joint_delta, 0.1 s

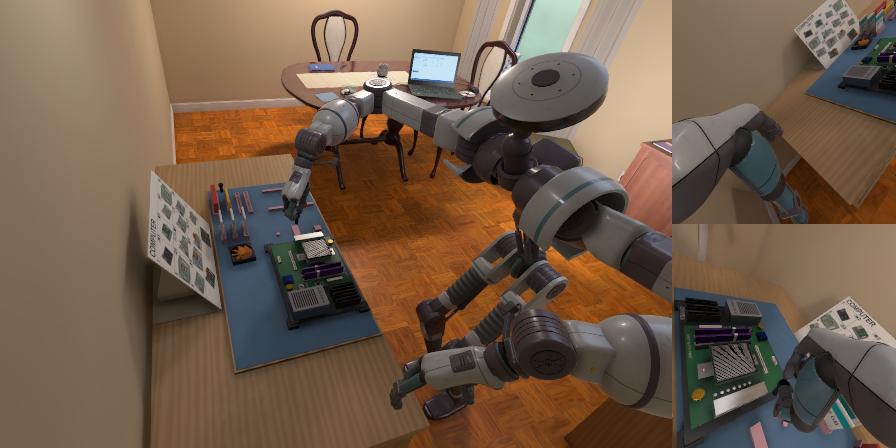R joints 112 77 -90 118 86 -48 -1, 644 -313 151, 0 -1 -100, 74 67 -1, 4, tips 25 40 133, 27 73 136, 9 56 79. L joints 56 100 -29 129 85 -49 18, 557 416 236, -1 1 -100, -94 34 1, 119, tips 22 14 152, 30 -130 154, 6 -130 154. Torso joints 429. Base. Camera 918 674 949, -31 -72 -63, -94 33 9

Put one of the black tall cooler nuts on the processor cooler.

R504452512548344453769496t501508497i501493497m500500500 L500500499499501501499500 B500500500
